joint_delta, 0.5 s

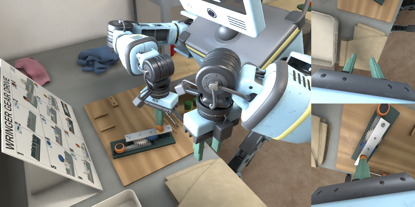R joints 137 11 -88 100 102 -92 -116, 443 18 898, 1 0 -100, 41 -91 0, 0. L joints 149 50 -85 102 111 -110 -40, 480 270 1023, 0 0 -100, -100 9 0, 40. Torso joints 282. Base. Camera 766 516 1466, -41 -66 -64, -83 56 -4

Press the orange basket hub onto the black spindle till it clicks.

R527500518484535473491540 L500500500499500500500500 B500500500
